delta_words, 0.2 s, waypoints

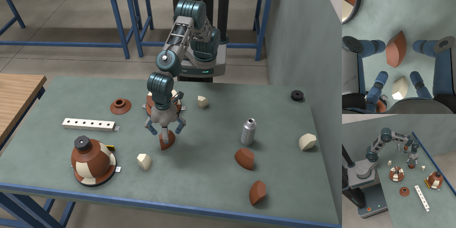R -92 847 669, -3 100 2, 3 3 -100, 73, tips 0 -46 157, 46 0 157, 0 46 157, -46 0 157. Base. Camera 1785, -6 74 67, 100 9 0

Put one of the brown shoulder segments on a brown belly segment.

R left 1 down 1 tipaway 0 open 1t500500500i500500500m500500500r500500500 B500500500
